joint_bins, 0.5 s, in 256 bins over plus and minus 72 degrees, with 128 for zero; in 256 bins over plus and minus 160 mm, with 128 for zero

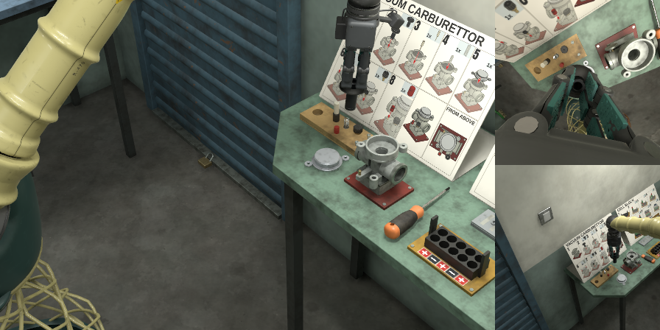R joints 138 -3 6 76 0 -65 39, 871 -130 205, -5 3 -100, -53 -85 0, 19. Torso joints 511. Camera 175 -1190 1051, 29 70 -65, 90 -42 -5

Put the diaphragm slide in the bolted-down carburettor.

123 143 124 120 124 115 117 1 128
